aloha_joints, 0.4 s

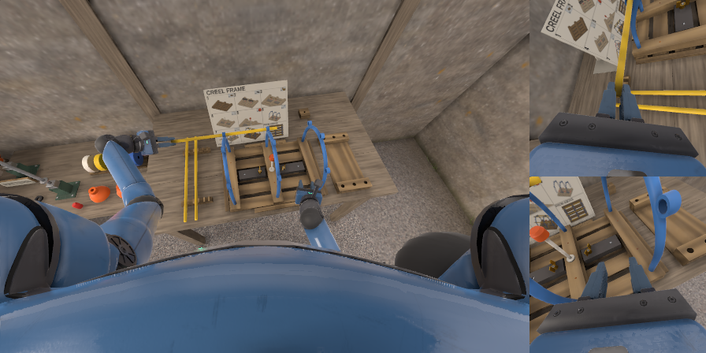R joints -20 -29 120 -33 -45 -138, 427 -179 141, 81 -11 -57, -14 -99 0, 40. L joints 40 31 65 55 -93 50, 609 421 204, 52 -63 -58, -81 -14 -57, 13. Torso joints 728. Base. Head 0 63. Camera 94 1 874, 45 0 -89, 0 -100 0
[0.695, 0.540, 1.129, 0.953, -1.628, 0.870, 0.14, -0.355, -0.501, 2.103, -0.580, -0.790, -2.406, 0.43, 0.728, 0.000, 0.000, 0.000, 0.002, 1.099]

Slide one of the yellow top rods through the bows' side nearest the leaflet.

[0.646, 0.494, 1.206, 0.949, -1.607, 0.923, 0.00, -0.351, -0.502, 2.103, -0.577, -0.788, -2.410, 0.43, 0.728, 0.000, 0.000, 0.000, 0.000, 1.100]
